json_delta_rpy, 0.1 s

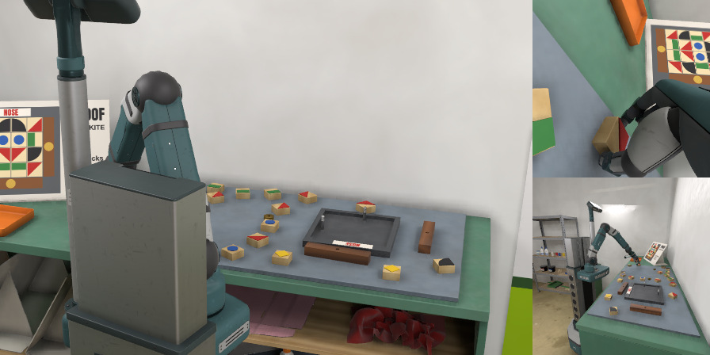R 362 483 31, 47 1 -88, -2 100 0, 22, tips 15 21 124, 15 72 125, 6 44 67. Base. Camera -1081 -833 821, 82 47 -33, 51 -86 2

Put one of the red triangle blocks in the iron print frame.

{"arm": {"grip": 0.07}}
